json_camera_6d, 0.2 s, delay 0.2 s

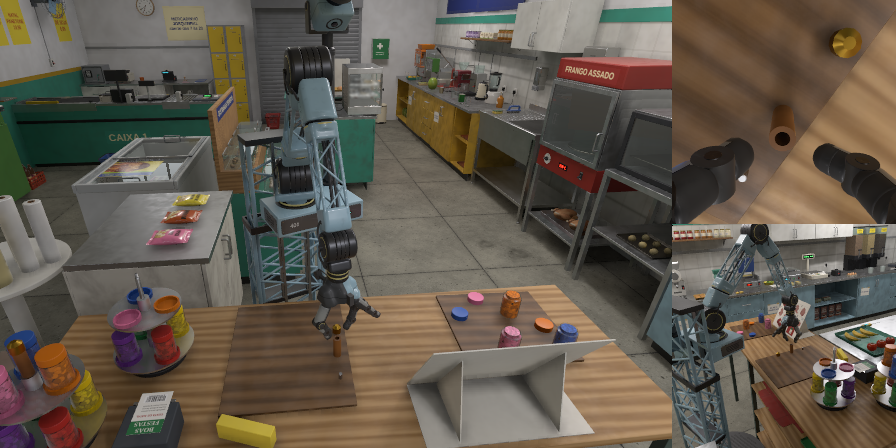R 5 301 1152, 0 89 45, 81 -26 52, 43, tips 0 -34 176, 30 125 157, 0 32 178, -30 123 158. Base. Camera 899, 0 -89 -45
{"arm": {"position": [0.005, 0.301, 1.152], "rotation": [-0.584, -0.366, 0.724, 0.811, -0.263, 0.522], "gripper": 0.043, "thumb": [0.000, -0.034, 0.176], "index": [0.030, 0.125, 0.157], "middle": [0.000, 0.032, 0.178], "ring": [-0.030, 0.123, 0.158]}, "base": [0.000, 0.000, 0.000]}

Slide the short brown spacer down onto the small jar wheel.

{"arm": {"position": [0.004, 0.336, 1.169], "rotation": [-0.624, -0.353, 0.697, 0.781, -0.281, 0.558], "gripper": 0.039, "thumb": [0.000, -0.033, 0.176], "index": [0.030, 0.125, 0.156], "middle": [0.000, 0.030, 0.178], "ring": [-0.030, 0.124, 0.157]}, "base": [0.000, 0.000, 0.000]}
